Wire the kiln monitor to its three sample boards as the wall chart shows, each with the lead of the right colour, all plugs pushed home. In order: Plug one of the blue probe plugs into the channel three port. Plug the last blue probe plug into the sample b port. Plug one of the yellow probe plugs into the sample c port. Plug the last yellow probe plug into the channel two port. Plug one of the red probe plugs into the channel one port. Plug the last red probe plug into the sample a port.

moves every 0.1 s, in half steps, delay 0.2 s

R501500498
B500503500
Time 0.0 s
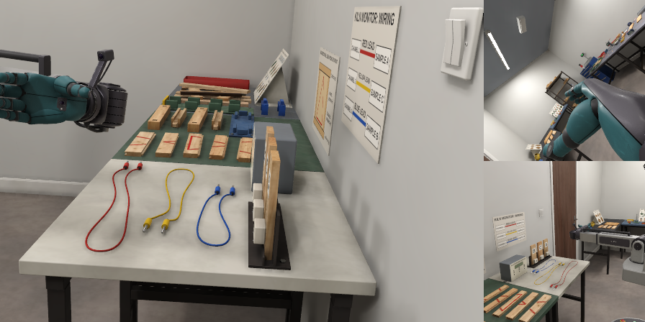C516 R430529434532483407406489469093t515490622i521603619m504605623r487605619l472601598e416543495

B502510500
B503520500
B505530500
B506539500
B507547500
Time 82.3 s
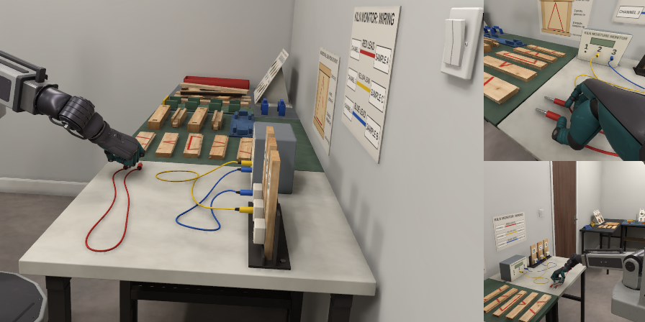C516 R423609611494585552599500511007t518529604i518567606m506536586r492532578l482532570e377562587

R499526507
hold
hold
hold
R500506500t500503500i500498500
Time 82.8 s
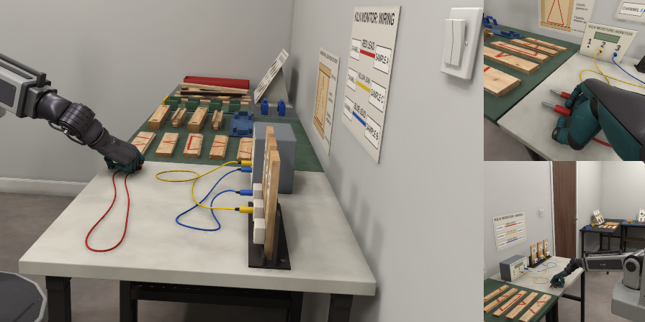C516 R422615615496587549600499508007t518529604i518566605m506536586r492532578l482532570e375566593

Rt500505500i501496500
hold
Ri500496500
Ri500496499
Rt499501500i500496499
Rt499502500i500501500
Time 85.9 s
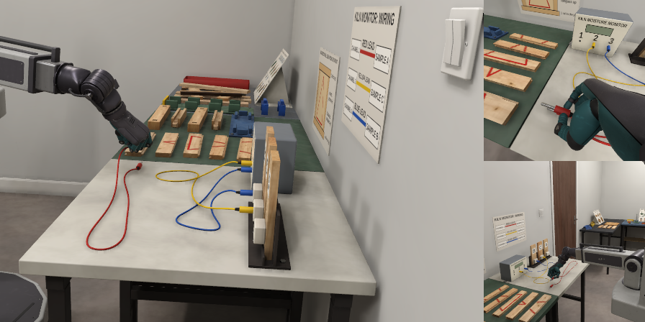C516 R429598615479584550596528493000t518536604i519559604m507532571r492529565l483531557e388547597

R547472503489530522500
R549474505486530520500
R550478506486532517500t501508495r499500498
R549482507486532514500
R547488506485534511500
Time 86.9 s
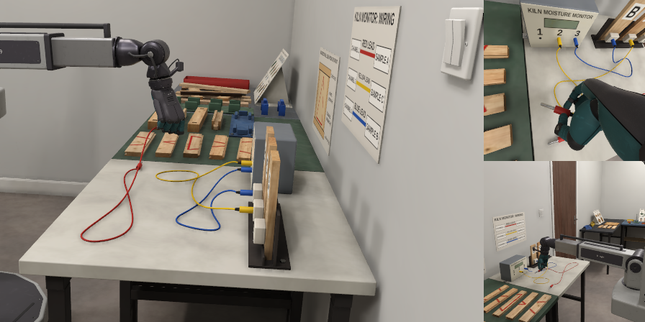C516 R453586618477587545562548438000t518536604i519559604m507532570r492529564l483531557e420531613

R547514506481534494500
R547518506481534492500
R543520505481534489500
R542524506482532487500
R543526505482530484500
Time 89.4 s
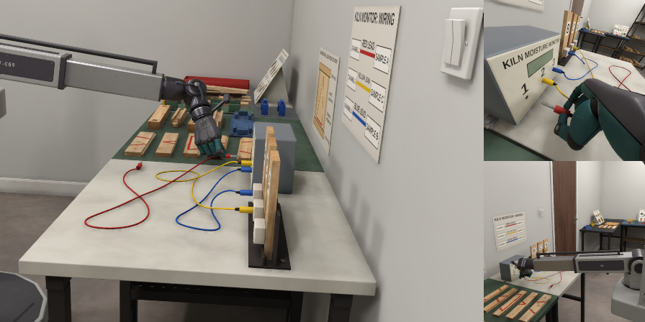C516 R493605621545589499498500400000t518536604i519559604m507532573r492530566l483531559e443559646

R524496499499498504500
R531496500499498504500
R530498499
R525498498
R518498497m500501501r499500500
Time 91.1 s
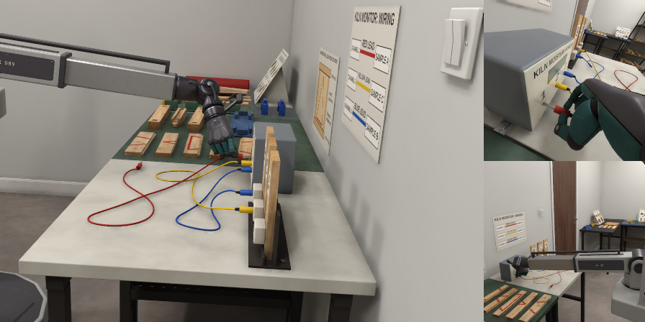C516 R502605621543590499499500400000t518536604i519559604m507533574r492530567l483531559e453558647

R504500498t500506496i501493496l501500502
R510500498t501509494i502490494m500500499r500500498l501500501
R513500498t501510494m500500498r500500497l500500499
R511500499m500499497
R508498499r500500497l501500499
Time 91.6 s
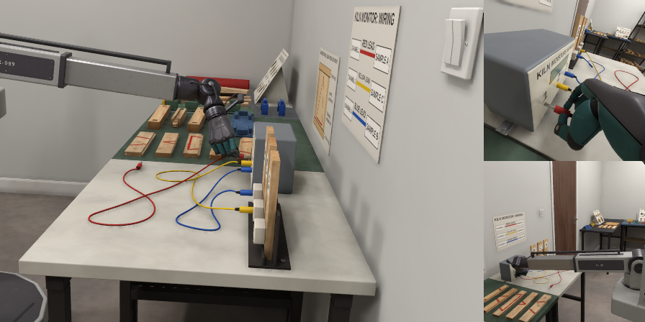C516 R503605621543590499499500400000t518536604i519558604m507533573r492530567l483531559e454558647

R507498498t501511493i502490494l501500499
R508500496t502513492i503488493m500500499
R510500498t503515491i503487492
R511500499t503517489i503485491
R511500499t503519486i504484489
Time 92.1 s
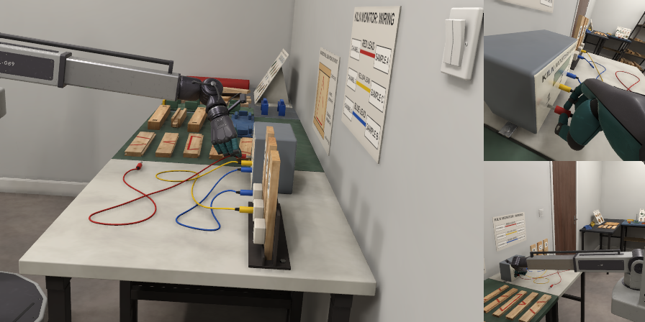C516 R505604621543590499499500400000t517536604i519558603m507532571r492529564l483531557e456558647

R511500499t503521485i504483488
R514500499
R516500500t504521484
R518500500
R521500500
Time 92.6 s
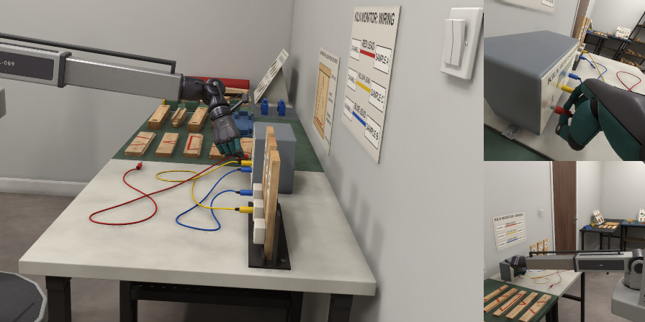C516 R507604621543590499499500400000t516536605i519557603m507532570r492529564l483531557e457558647

R521500500
R520500498
R518500500
Rt504520485i504482486r499500498
hold
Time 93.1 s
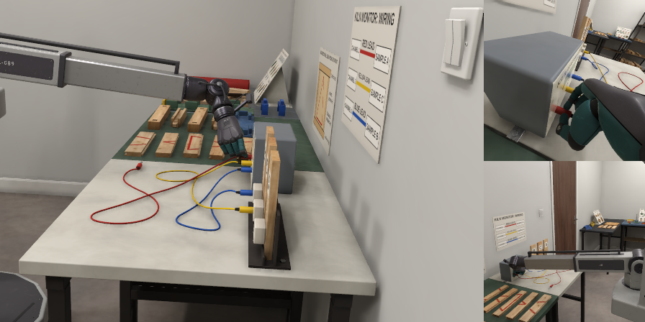C516 R509604621543590499499500400000t516537605i519558603m507532570r492529564l483531557e460558647

hold
R506502500
R500502500
R496502499
R493502499
R494500498500500503500t503518487i503483488m500500499
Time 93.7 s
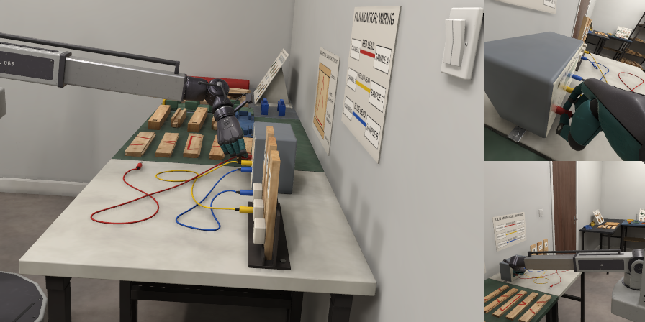C516 R510604621544590499499500400000t516537604i519558604m507532570r492529564l483531557e460558647

R496500499t503519486i504483487
Rt503520485i504482486
hold
R498498499
hold
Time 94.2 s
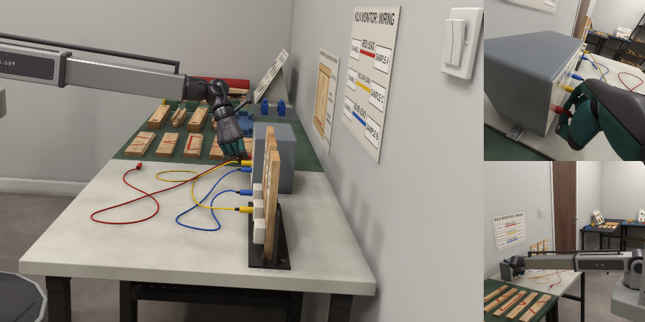C516 R509605621542591499499500400000t517537605i519557603m507532569r492529564l483531557e460558647

hold
hold
R500498497
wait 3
Rt502520486i504483487
R498500499t501510494i502491495r500500499
R496500499t500499500i500501500r500501500l500501500
Rr499500500l499500500
Rt500499500r499500500l500499500
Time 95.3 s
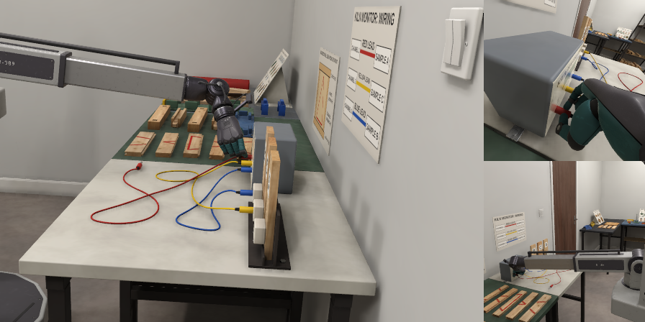C516 R509604621542591499499500400000t517537605i519557603m507532569r492529564l483531557e460557647

Rt500499499i500501500r500499500l501500500
Rt500498500i500501500l501500500
Rt500494499i499505501m500500502r500500501l501500502
Rt500493501i498508501m500501508r500501505
Rt500496500i498507501m499501511r500501506l500501507
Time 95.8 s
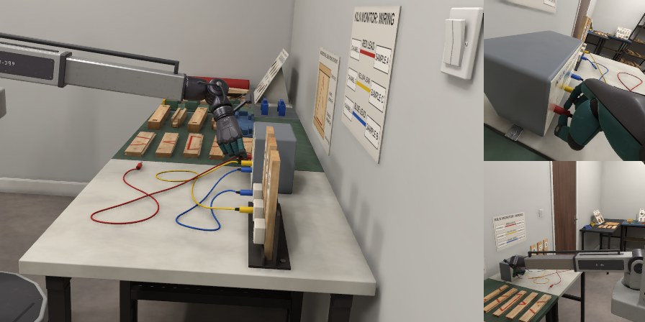C516 R509604621542591499499500400000t517534605i519560604m507532569r492529564l482531556e460557647

Ri499503501m499502511l500501510
Rt500501499i500499500m499500506r499502508l500502510
Rm500501504r499501507l500501507
R494492498m500501503
R488480498r500500502
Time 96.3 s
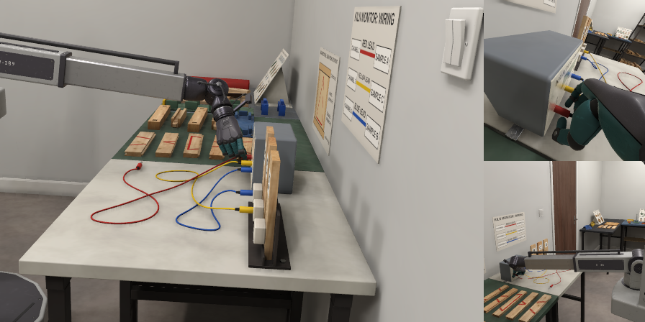C516 R509605621542591499499500400006t517529605i518567605m506533582r492531574l482532567e460558647

R477468499501500496500m500501502l500501502
R467458498499500492500m500501502
R456454497501500490500m500501502
R447452497501500490500m500502502
R446456499501500490500
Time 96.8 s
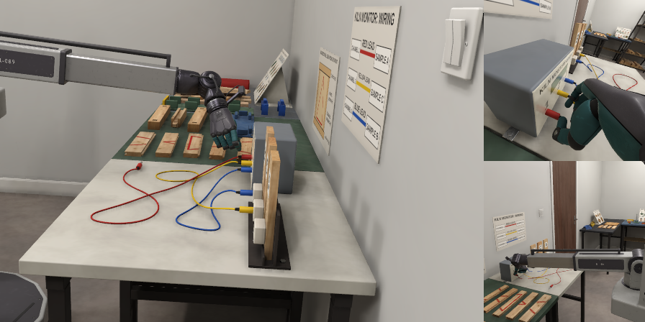C516 R503597621546589499499499400006t517529604i518566605m506535585r491531578l481532570e454553647

R450466500501500490500
R460476498501500493500
R471482497
R481490497
R491496498500500500500
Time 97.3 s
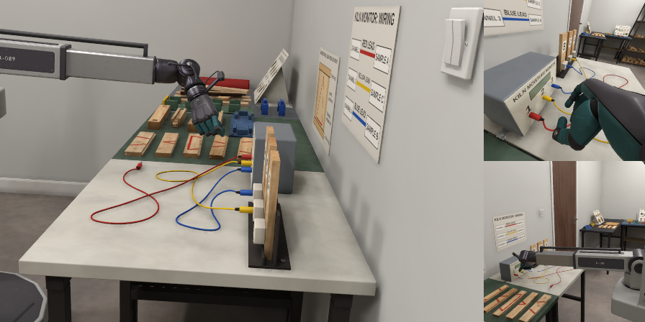C516 R491588621553585500499500400007t517529604i518566605m507536587r491531578l481532570e438546646

hold
hold
R501500498 B500499500
B501494500
B503484500
B504473500
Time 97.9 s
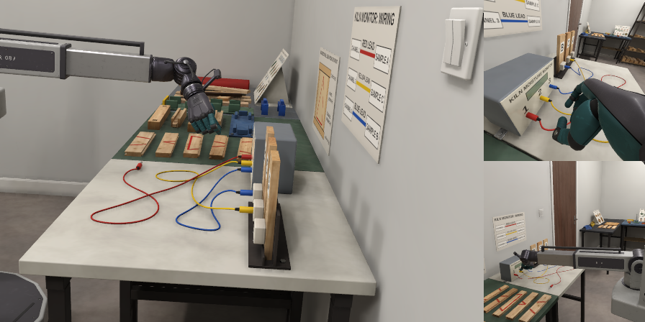C516 R489587621553585500499500400007t517529604i518566605m507536587r491531578l481532570e435545646

B506463500
B508453500
B509445499
B509438499
B510434500
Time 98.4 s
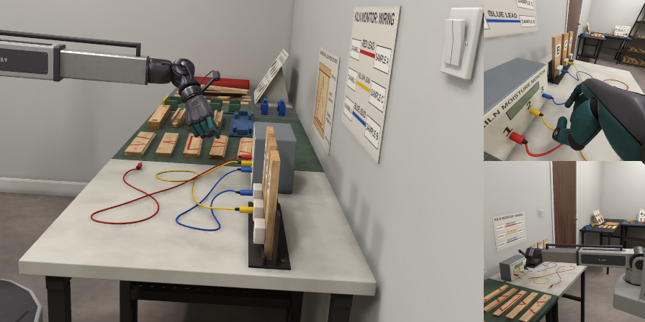C516 R489587606553585500499500400007t517529604i518566605m507536587r491531578l481532570e435545630

B511431500
B511431500
B511432500
B511435499
B510439499
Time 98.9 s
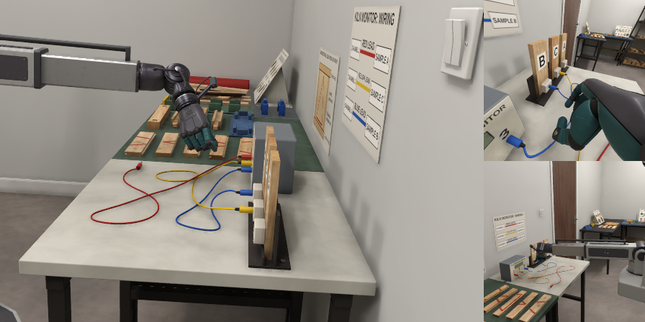C516 R488587571553585500499500400007t517529604i518566605m507536587r491531578l481532570e434545596

B509446500
B507456500
B505464500
B504474500
B502486500
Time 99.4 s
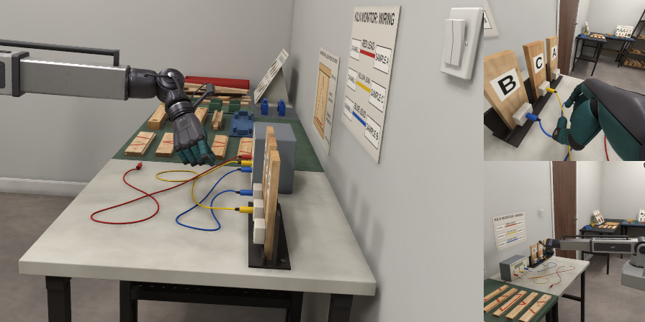C516 R488587540553585500499500400007t517529604i518566605m507536587r491531578l481532570e434545566

hold
hold
hold
hold
hold
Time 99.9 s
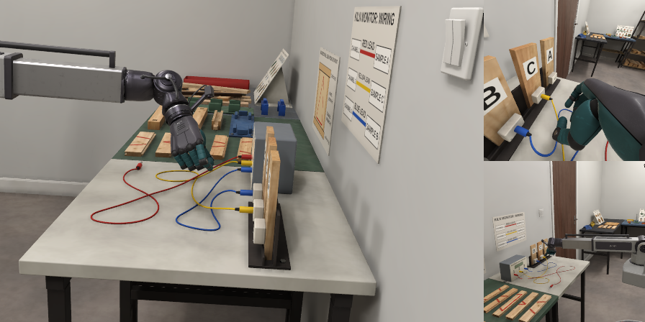C516 R488587533553585500499500400007t517529604i518566605m507536587r491531578l481532570e433545559

R490502512500490497500
R478506526501480493500
R466510537502472491500
R461512546502466488500
R459512549502464488500
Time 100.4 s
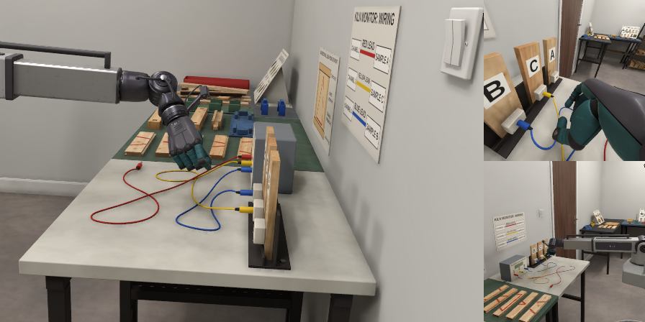C516 R486588536555584503506500400007t517529604i518566605m507536587r491531578l481532570e429546559

R459512549503462490500
R459512549505462491500
R457514550505462491500
R457514550504462493500
R459512552505460494500
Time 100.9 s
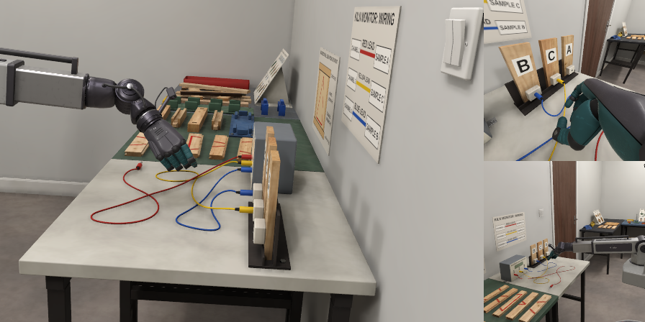C516 R475590550558578523537500407007t517529604i518566605m507536587r491531578l481532570e409551560

R458512553505460494500
R459514552505460497500
R459514552504460498500
R459514552503460500500
R458514553503460500500
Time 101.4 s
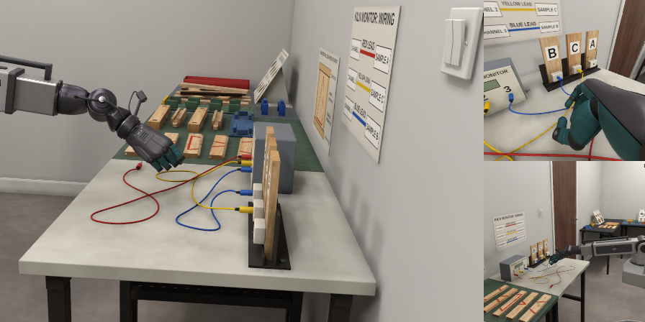C516 R464594565551574545566500425007t517529604i518566605m507536587r491531578l481532570e394555558

R458512553502458501500
R458512553500458500500
R459512554499460502500
R459514554497460503500
R459512554497458503500
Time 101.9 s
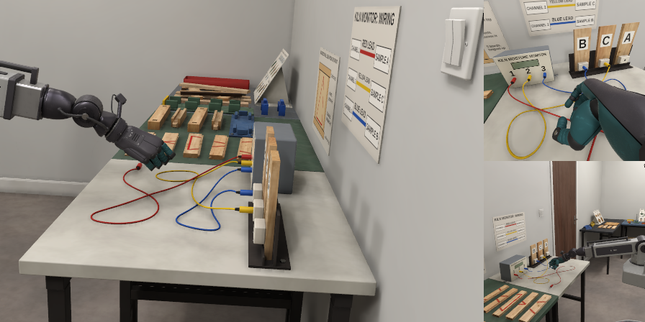C516 R452597580532573560588499453007t517529604i518566605m507536587r491531578l481532570e386558557

R458512553496458502500
R459512552496460502500
R463512550495462503500
R466510547495464503500
R473508538496472502500
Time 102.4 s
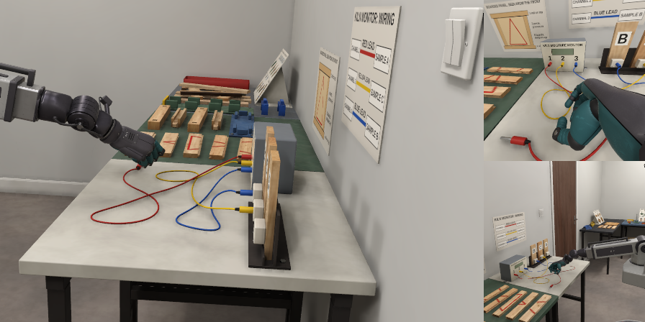C516 R440601595510576564599499486007t517529604i518566605m507536587r491531578l481532570e384560559

R480506527497480500500
R488502514499488502500
R497500503
hold
hold
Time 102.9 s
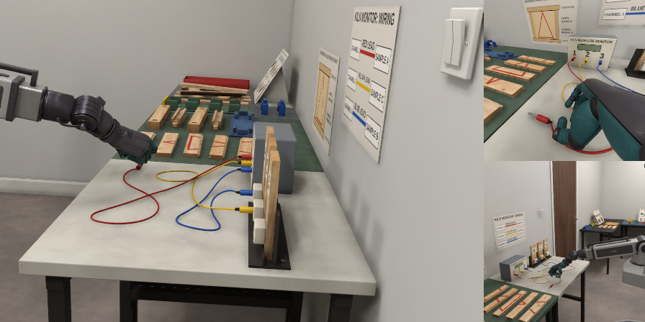C516 R433603604495579561600500508007t517529604i518566605m507536587r491531578l481532570e384560562

hold
hold
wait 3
R501508511496502499500
R498518527490504497500
R496528541484508497500
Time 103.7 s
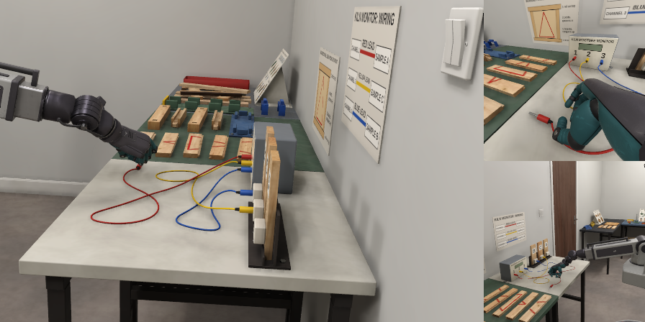C516 R433603604495579561600500508007t517529604i518566605m507536587r491531578l481532570e385560562

R494536547483510499500
R495542540484508500500
R497542529487506500500
R500532516
R500524506
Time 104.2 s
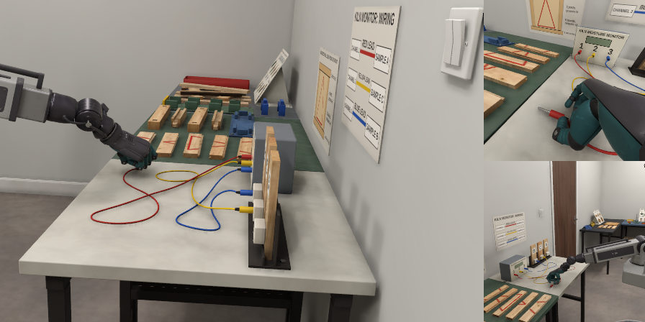C516 R432612614499586550600500502007t517529604i518566605m507536587r491531578l481532570e382564575

R500512500
hold
hold
Rt500501501
Rt500504500i500496500
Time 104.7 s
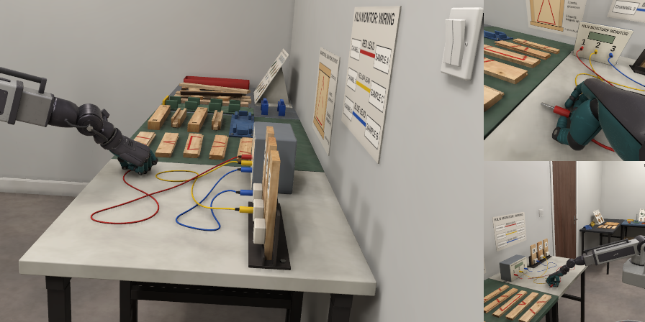C516 R432616615500587549600499501006t517530604i518566604m507537587r491531578l481532570e382567579

R501506498
Rt500504500i501496500
R501504498i501496500
Ri500496500
Ri500498500
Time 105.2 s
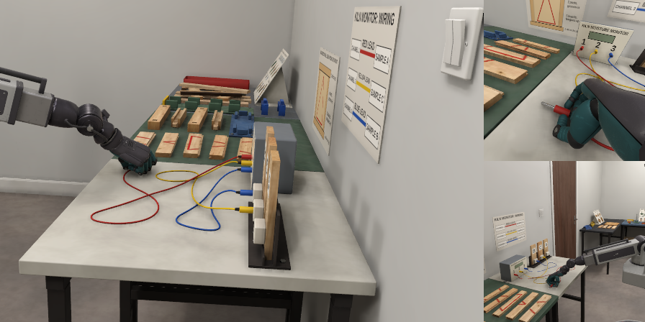C516 R432616615500587549600499501001t518533603i519562604m507537587r491531578l481532570e382567579

Rt499500500i500498499m500499499r500500499l501500500
Rt500504498i501496497m500498496r500499496l502499497
Rt500506497i501493496l502499496
R501504498m500498496r500499496
Rt500507498i502492497m500498496r500499496l502499496
Rm500498496r500499496l502499496
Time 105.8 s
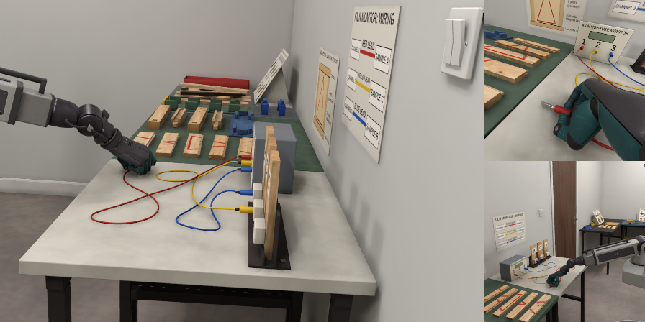C516 R432616615500587549600499501000t519535603i519559603m507535584r491530576l482532568e382567579

R501500498i501492496m500499496r500499496
R501486498500502500500m500499496r500499496l501499496
R501470496500504500500t499506497m500499496r500499496
R507452482500510500500t499504497i501494497m500499496r500499496l500500497
R514440465500520500500t500502498i501496498m500499496r500499496
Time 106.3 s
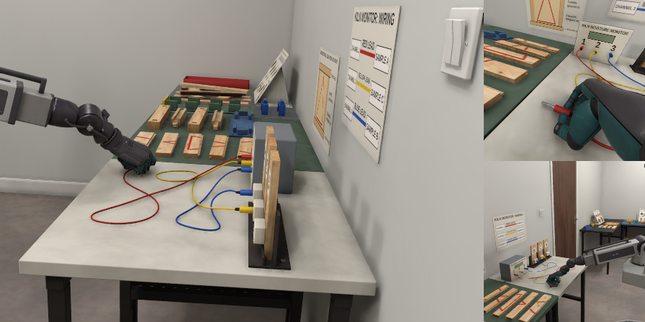C516 R432615615501587549600499500000t519536604i519559604m507533578r492529571l484530562e382567579

R526444438500528500500m500500497r500500497l500501499
R537460413500532500500i501495497m500501498
R545478397500534500500t500503498i501494497m500501498r500501498
R547488395500536500500t499504497i501493496m500501498r500500497l501501500
R545496394499536502500t500505497m500500498r500500497l501501499
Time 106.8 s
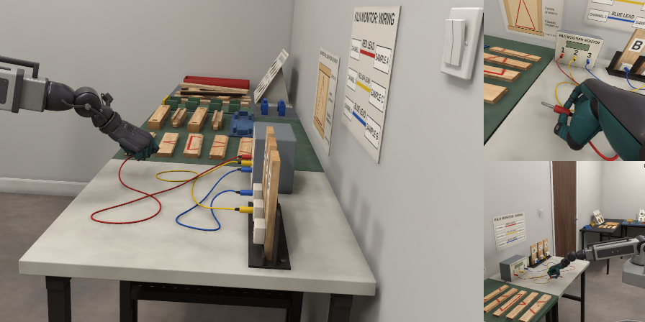C516 R437603603509588547598499482000t519536604i519560604m507532573r492528567l483530558e381556573

R546500393497536500500i502492495
R548502391497536500500t500506496i502491495r500501497
R548504391497536500500m500500499
R546504393498536499500
R546502393498536499500
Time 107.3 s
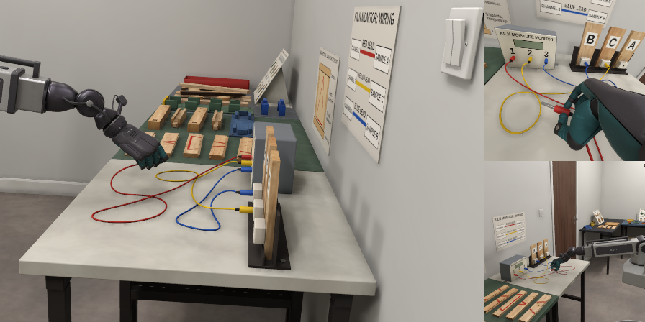C516 R449601576523588542588500452000t518536603i519559604m507532571r492529565l483531557e388555561

R546502393497536500500
R548504394499536502500
R548504391499536502500
R548502391497536500500
R546502393497536500500
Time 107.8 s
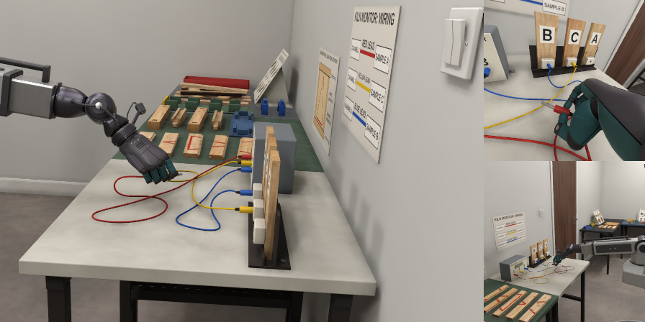C516 R461601549534588533569500428000t518536603i519559604m507533570r492529564l483531556e398555549

R547502395498536499500
R548502394500536500500
R548502391499536502500
R548504394497536500500
R547504395497536500500
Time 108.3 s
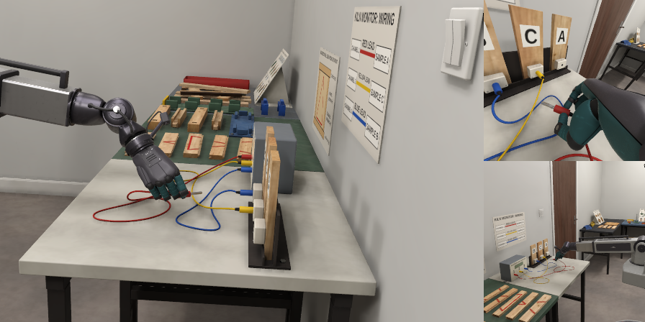C516 R473602521542588520543500410000t518536603i519559604m507533570r492529564l483531556e412556536

R547504398499536502500
R546506408499532502500
R548508425500528500500
R548510449498522499500
R543512471498516499500t500505497i501493497
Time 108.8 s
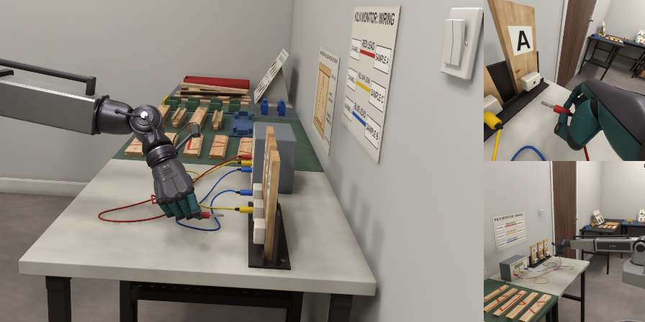C516 R485603494546589506514500401000t518536603i519559604m507533570r492529564l483531556e431556522

R534512487499512502500t500504497i500494497
R519508496t500502498i500496498
Rm500500502r499500499l500500502
R500500500m500500503r499500500l500500503
hold
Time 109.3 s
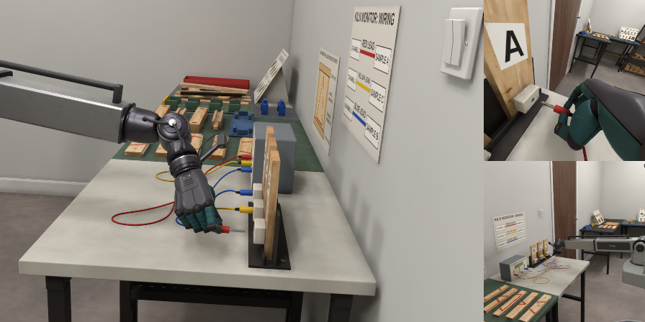C516 R495605487546589499500499400000t518536604i519559604m507533570r492529564l483531556e444559519

hold
hold
Rm500500501r500501500l501500502
R500500500
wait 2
R508500499501498498500
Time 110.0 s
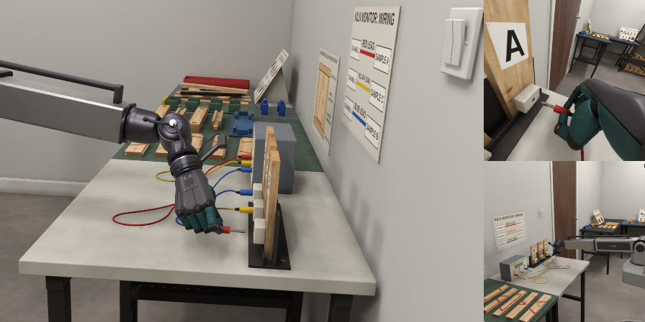C516 R495605487546589499500499400000t518536603i519560604m507532573r492530567l483531559e444559519

R516498500
R520498498
R518500500
R516500500
R511500499
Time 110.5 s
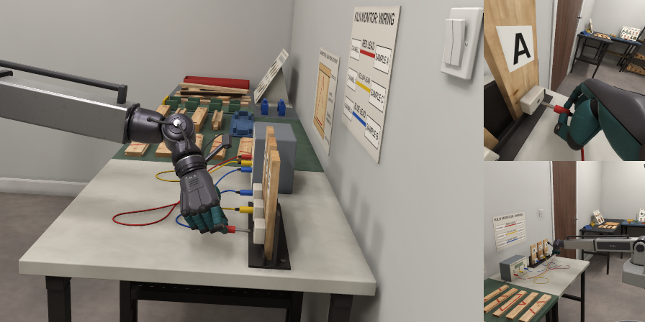C516 R498605487546589500501500400000t518536603i519560604m507532573r492530567l483531559e446559519

R507500498
hold
hold
hold
R506500500t500504498i502493496m500501501
R511500499t500507496i502490494m500501500r500500498
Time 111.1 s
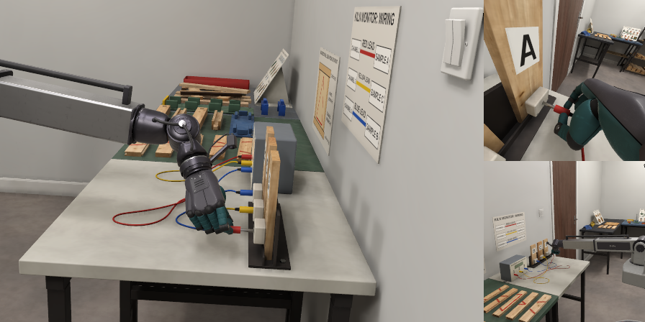C516 R500605487546589500501500400000t518536603i519560604m507532573r492530567l483531559e449559519

R513498498m500500498r500500497l501500500
R510498498t500509495i501490494l501500499
R508500499m500499498r500499497
R508500499t501510495i502489494m500500498
R508500499t502512493i503487492
